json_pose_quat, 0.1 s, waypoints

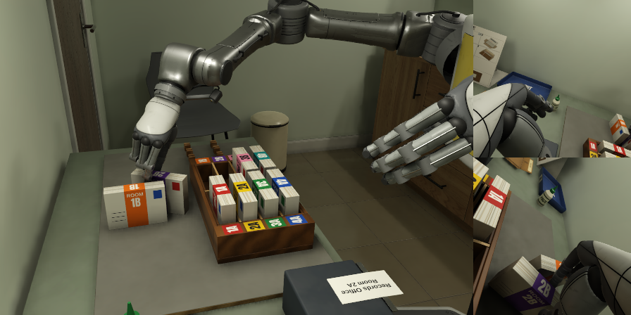R 767 21 92, 23 -6 -97, 26 96 0, 19, tips 14 26 134, 17 76 136, 7 46 79, -11 43 71. L 392 324 290, 45 -59 -67, -73 -68 10, 104, tips 9 10 133, 25 -112 135, 6 -113 135, -11 -113 131. Base. Camera 598 803 484, 0 -91 -42, -100 0 0
{"right": {"position": [0.767, 0.021, 0.092], "rotation": [0.121, 0.132, 0.984, -0.016], "gripper": 0.019, "thumb": [0.014, 0.026, 0.134], "index": [0.017, 0.076, 0.136], "middle": [0.007, 0.046, 0.079], "ring": [-0.011, 0.043, 0.071]}, "left": {"position": [0.392, 0.324, 0.290], "rotation": [0.203, 0.847, -0.345, 0.351], "gripper": 0.104, "thumb": [0.009, 0.010, 0.133], "index": [0.025, -0.112, 0.135], "middle": [0.006, -0.113, 0.135], "ring": [-0.011, -0.113, 0.131]}, "base": [0.000, 0.000, 0.000]}

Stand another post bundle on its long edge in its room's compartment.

{"right": {"position": [0.767, 0.021, 0.093], "rotation": [0.118, 0.133, 0.984, -0.017], "index": [0.016, 0.075, 0.136], "middle": [0.007, 0.047, 0.080], "ring": [-0.011, 0.043, 0.070]}, "left": {"rotation": [0.201, 0.847, -0.346, 0.351]}, "base": [0.000, 0.001, 0.000]}
